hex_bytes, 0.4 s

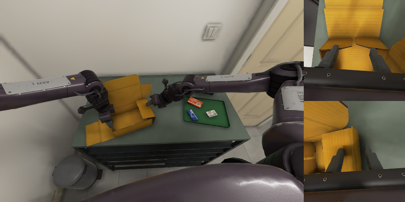R -3 585 430, -54 80 27, 83 45 32, 45. L -230 588 327, -1 100 1, -29 -1 96, 65. Base. Head -16 52. Camera 671, 0 79 61, 100 0 0

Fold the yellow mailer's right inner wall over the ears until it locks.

7AB6A58C276F7FA7B7A6E8097FE80080080080064D800800800800800
